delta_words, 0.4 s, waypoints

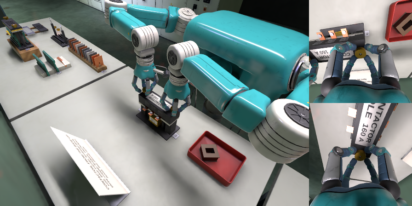R -25 440 527, 0 100 1, -96 0 -28, 31, tips 0 -22 123, 22 0 123, 0 23 124, -22 0 123. L 84 442 422, 0 100 -1, 99 0 -13, 31, tips 0 22 123, 22 0 123, 0 -23 123, -22 0 123. Base. Camera 588, 2 70 71, 100 -3 0

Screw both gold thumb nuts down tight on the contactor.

R right 0 ccw 55 tipright 1 open 1t500500500i500500500m500500499r500500500 L right 0 ccw 54 open 1t500500500i500500500m500499500r500500500 B500500500
